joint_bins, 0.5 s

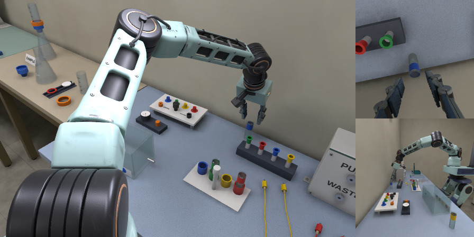R joints 143 -76 114 78 85 54 -44, 727 34 875, 37 1 -93, -5 100 -1, 46. Torso joints 390. Base. Camera -39 -191 1443, 64 46 -62, 60 -80 2

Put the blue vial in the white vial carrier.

137 125 145 119 123 113 129 85 128 128 128 128
